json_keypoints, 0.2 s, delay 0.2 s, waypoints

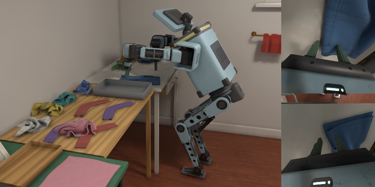R 385 33 865, 0 0 -100, -39 92 0, 40. L 604 130 807, 12 5 -99, -30 96 1, 54. Base. Camera -512 2043 1489, 43 -83 -36, -89 -45 -2
{"right": {"points": [385.2, 33.0, 985.3, 396.9, 5.2, 865.4, 373.7, 60.2, 865.3]}, "left": {"points": [588.6, 123.7, 926.0, 592.5, 165.1, 807.4, 614.5, 94.0, 806.7]}, "base": [0.0, 0.0, 0.000]}

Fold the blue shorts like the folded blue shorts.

{"right": {"points": [385.5, 32.8, 985.5, 397.2, 5.1, 865.6, 374.0, 60.1, 865.5]}, "left": {"points": [588.9, 124.1, 926.3, 593.9, 162.0, 807.6, 613.4, 97.4, 807.0]}, "base": [-0.1, -0.1, 0.000]}
